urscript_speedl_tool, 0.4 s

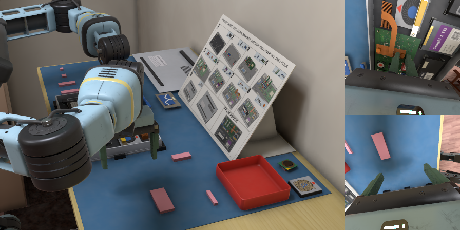R -96 639 906, 1 100 0, -94 0 -34, 108. L -154 690 1193, 0 100 0, -94 0 -34, 17. Base. Camera 734, 0 50 87, 100 -1 0

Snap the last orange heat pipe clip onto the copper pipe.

speedl(in_tool([0.000, 0.000, 0.000, 0.00, 0.00, 0.00]), a=5) # right
rq_move(4) # right
speedl(in_tool([0.001, 0.001, -0.012, 0.00, 0.00, 0.00]), a=5) # left
rq_move(216) # left
set_base([0.000, 0.000, 0.000])
